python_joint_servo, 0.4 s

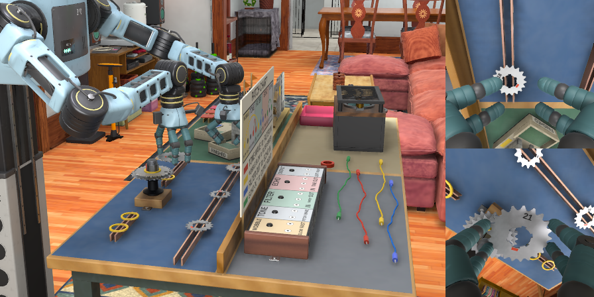R joints 48 18 -68 101 -129 101 -61, 399 -14 970, 1 0 -100, 67 -74 0, 74, tips 19 -45 131, 19 45 131, -19 45 131, -19 -46 131. L joints 50 49 -66 89 -115 82 -144, 486 269 921, -1 0 -100, -100 0 1, 38, tips 19 27 112, 19 -27 111, -19 -27 111, -19 27 112. Torso joints 826. Base. Camera 899 -1581 1482, -22 93 -29, 97 23 -1
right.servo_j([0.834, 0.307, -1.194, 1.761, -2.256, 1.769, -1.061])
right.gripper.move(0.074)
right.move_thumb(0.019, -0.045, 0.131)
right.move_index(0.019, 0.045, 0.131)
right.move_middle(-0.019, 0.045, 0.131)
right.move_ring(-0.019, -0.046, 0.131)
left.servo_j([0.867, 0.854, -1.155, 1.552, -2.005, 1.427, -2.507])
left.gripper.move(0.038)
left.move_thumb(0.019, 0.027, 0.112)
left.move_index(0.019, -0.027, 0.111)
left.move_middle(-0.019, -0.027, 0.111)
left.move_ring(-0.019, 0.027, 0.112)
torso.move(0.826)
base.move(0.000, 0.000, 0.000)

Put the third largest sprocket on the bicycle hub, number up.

right.servo_j([0.835, 0.303, -1.321, 1.904, -2.238, 1.767, -0.536])
right.gripper.move(0.059)
right.move_thumb(0.019, -0.031, 0.131)
right.move_index(0.019, 0.022, 0.130)
right.move_middle(-0.019, 0.024, 0.130)
right.move_ring(-0.019, -0.024, 0.130)
left.servo_j([0.859, 0.824, -1.161, 1.386, -2.006, 1.352, -2.631])
left.move_index(0.019, -0.028, 0.112)
left.move_middle(-0.019, -0.027, 0.112)
left.move_ring(-0.019, 0.028, 0.112)
